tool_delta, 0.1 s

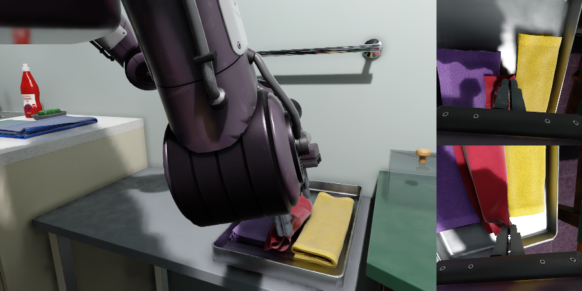R 115 316 569, 21 97 -10, 83 -23 -51, 3. L 204 328 766, 23 97 -7, 84 -23 -48, 3. Base. Camera 1104, -1 25 97, 100 4 0

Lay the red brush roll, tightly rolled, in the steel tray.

R500500504501500500498 L501502503501500500498 B500500500
